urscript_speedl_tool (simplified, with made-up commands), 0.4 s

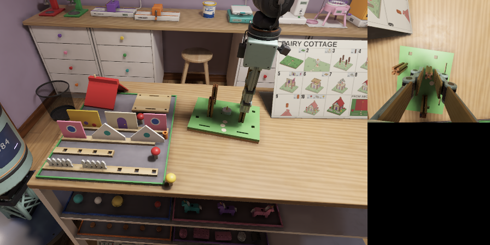R 229 469 648, -1 100 0, -25 0 -97, 31. Camera 578, 1 66 75, 100 -2 0

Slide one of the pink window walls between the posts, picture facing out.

speedl(in_tool([-0.025, 0.011, -0.094, 0.00, 0.00, 0.00]), a=5)
rq_move(210)
